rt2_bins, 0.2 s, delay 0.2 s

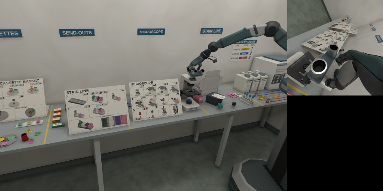R 698 -306 338, -4 -47 -88, 97 21 -15, 52, tips 15 15 124, 23 82 125, 6 82 125. Base. Camera 1105 1143 796, 0 -90 -43, -100 -1 3

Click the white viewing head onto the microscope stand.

0 128 128 125 128 130 129 156 128 128 128 128 128 128 128 128 128 128 128 128
